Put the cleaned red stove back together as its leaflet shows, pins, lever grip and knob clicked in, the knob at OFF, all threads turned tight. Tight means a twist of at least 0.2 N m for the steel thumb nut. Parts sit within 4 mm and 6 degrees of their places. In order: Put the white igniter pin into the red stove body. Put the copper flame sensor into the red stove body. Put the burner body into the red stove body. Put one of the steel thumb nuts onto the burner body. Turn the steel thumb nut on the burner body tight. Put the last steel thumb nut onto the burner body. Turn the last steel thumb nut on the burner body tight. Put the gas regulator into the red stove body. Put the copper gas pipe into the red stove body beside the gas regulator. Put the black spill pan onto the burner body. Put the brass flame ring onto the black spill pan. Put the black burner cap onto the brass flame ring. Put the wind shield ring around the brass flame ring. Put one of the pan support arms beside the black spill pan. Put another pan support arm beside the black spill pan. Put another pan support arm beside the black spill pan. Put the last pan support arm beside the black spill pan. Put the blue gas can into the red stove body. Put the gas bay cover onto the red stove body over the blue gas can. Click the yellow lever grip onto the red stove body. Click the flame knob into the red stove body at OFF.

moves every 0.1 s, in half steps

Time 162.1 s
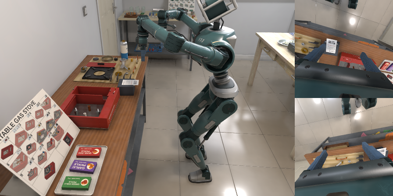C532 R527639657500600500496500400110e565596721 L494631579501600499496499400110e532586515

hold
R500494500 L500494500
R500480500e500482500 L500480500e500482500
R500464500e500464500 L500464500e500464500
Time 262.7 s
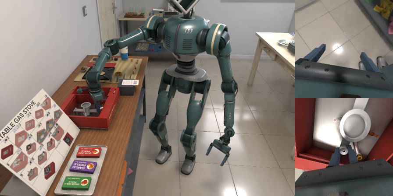C532 R427691523500600500462500592025e443620595 L610789516458584467439501579110e630675565

R500500498498604500500e500498500
R500500498498608500500
R500500498498610500500
R500500498498610500500
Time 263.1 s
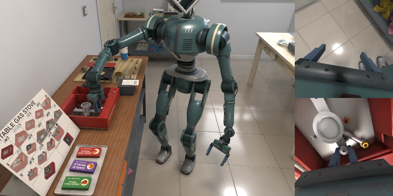C532 R427691523500600500538500592025e443620595 L610789516458584467439501579110e630675565

R500500498498608500500
R500500498498608501500e499502504
R500500498498610501500
R500500498498610501500
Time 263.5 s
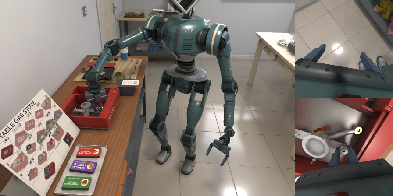C532 R427691523500600500588500547025e443621595 L610789516458584467439501579110e630675565

R500500498498610501500e499500504
R500500500498610501500
R500500500498608501500
R500500500498608501500
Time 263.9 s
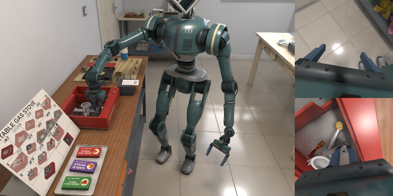C532 R427691523500600500592500461025e443622596 L610789516458584467439501579110e630675565

R500500498498610501500e500500502
R500502498498610500500
R500502498500608500500
R500502498498608500500
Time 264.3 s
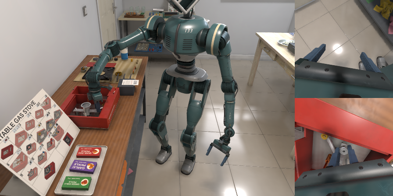C532 R427692523500600500537500407025e443623596 L610789516458584467439501579110e630675565

R500502498498610500500
R500502498498610500500e500502502
R500502498498610500500
R500502498498610500500
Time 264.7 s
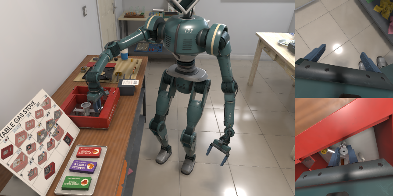C532 R427692523500600500460500408025e444624596 L610789516458584467439501579110e630675566

R500502498498608501500
R500502498498608501500e500502502
R500502498498610501500
R500502498498602500500
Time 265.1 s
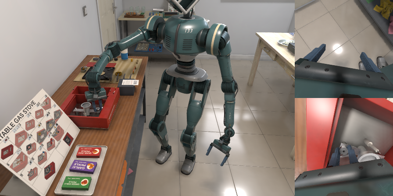C532 R427692523500600500407500463025e444625596 L610789516458584467439501579110e630675565

R500502498498566501500
hold
hold
hold
R500500498498500500510
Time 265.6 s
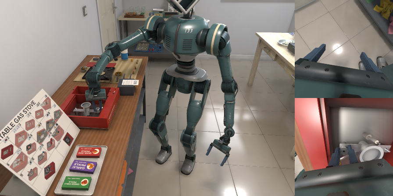C532 R427692523500600500402500482025e444625596 L610789516458584467439501579110e630675565

R500500498498500500509
hold
hold
R500502502500476500500
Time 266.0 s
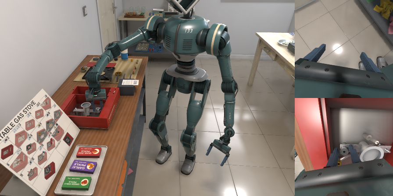C532 R427692523500600499402500483034e444625596 L610789516458584467439501579110e630675565

R500502502502434500500
R500500500502402500500
R500498500500392500500e496490499
R500500500500392500500
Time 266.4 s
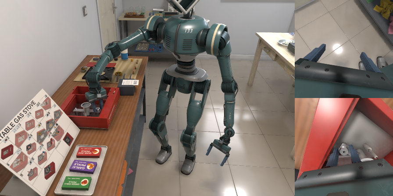C532 R427692523500600500429500430034e444625596 L610789516458584467439501579110e630675565

R498500500500392500500
R500500500500390500500
R500500500502390500500
R500500500502390500500e499490498
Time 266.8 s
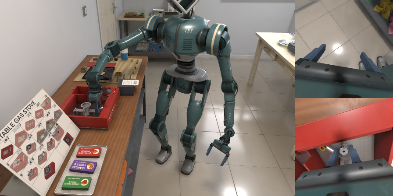C532 R427692523500600500500500400034e443624596 L610789516458584467439501579110e630675565

R500500498500392500500
R500500500500392500500
R500500500502390500500
R500500500502390500500
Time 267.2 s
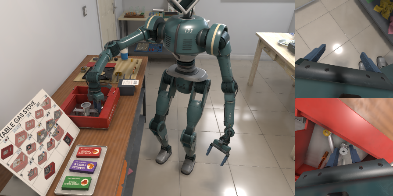C532 R427692523500600500571500429034e443623596 L610789516458584467439501579110e630675566

R500500500502392500500e499490498
R500500502500392500500
R500500500500390500500
R500500500502390500500
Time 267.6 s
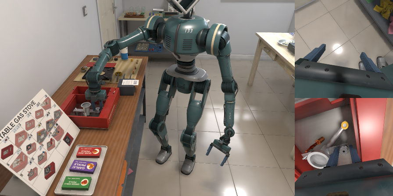C532 R427692523500600499600500500034e443622596 L610789516458584467439501579110e630675565

R500500500502392500500
R500500500502392500500
R500500500500390500500e497490497
R500500500500390500500
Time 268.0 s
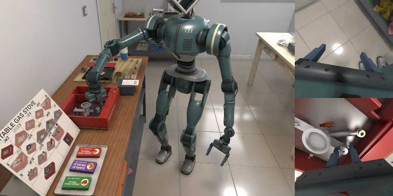C532 R427692523500600500570501571034e443621596 L610789516458584467439501579110e630675565

R500498500502390500500
R502500500502392500500
R500502500502392500500
R500502500500390500500
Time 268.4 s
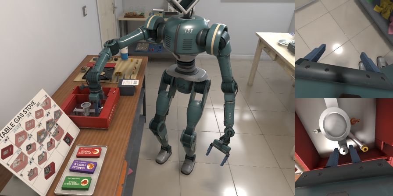C532 R427692523499600500499500600034e443621595 L610789516458584467439501579110e630675565

R500500500500390498500e499494498
R500498500500414500500
R500498500500456500500
R500500500
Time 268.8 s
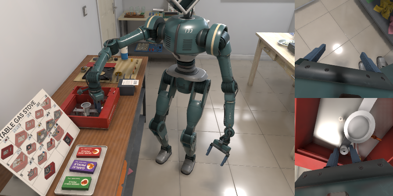C532 R427692523500600499445500583034e442620596 L610790516458584467439501579110e630675566

hold
hold
hold
R500500500500500500467
hold
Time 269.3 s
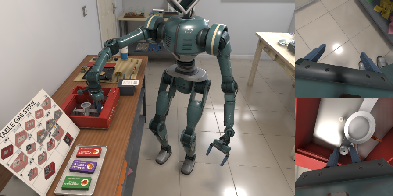C532 R427692523500600500443500582031e442620595 L610789516458584467439501579110e630675566

hold
hold
R500500498500508500500
R500500498500544500500
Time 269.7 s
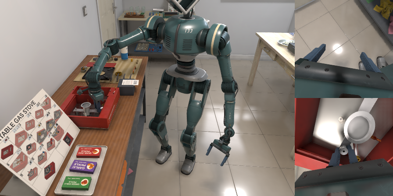C532 R427692523500600500444500583024e442620595 L610789516458584467439501579110e630675566

R500500498500584500500
R500500498500606500500
R500500498498610500500e500498500
R500500498498610501500
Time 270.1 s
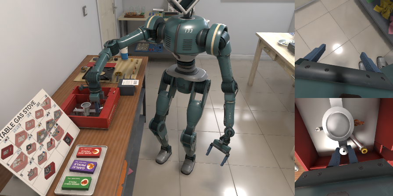C532 R427692523500600500509500600024e443621595 L610789516458584467439501579110e630675565

R500500498498610501500
R500500498498608500500
R500500498498608500500
R500500498498608500500e500500502
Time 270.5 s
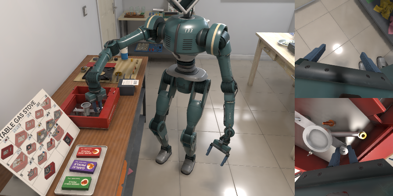C532 R427692523500600500571500571024e443621595 L610789516458584467439501579110e629675565

R500500498498610500500
R500500500498610501500
R500500500498608501500
R500500500498610501500
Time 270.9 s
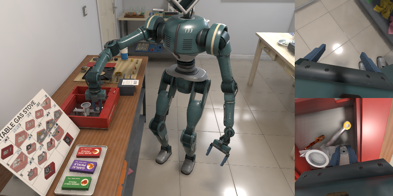C532 R427692523500600500600500490024e443622595 L610789516458584467439501579110e630675565

R500500500498610501500e498500501
R500500498500610500500
R500500498500608500500
R500500498498608501500
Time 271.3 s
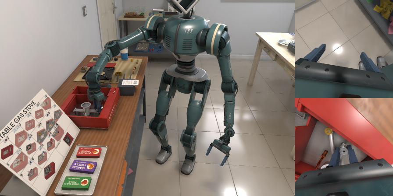C532 R427692523500600500563500422024e443623595 L610789516458584467439501579110e630675565

R500500500498610501500e497500503
R500500500498610500500
R500500498498608500500
R502500499498608500500
